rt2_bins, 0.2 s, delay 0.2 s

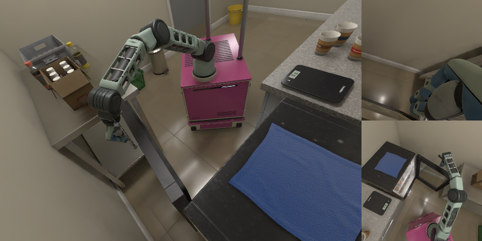R 985 -442 857, -13 35 -93, 32 -87 -38, 0, tips 12 34 104, 18 41 105, 4 42 105, -11 42 102, -23 43 92. Camera 1364 -89 1409, -63 -15 -76, -3 98 -17

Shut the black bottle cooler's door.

0 128 128 128 128 128 128 255 128 128 128 128 128 128 128 128 128 128 128 128 128 128 128
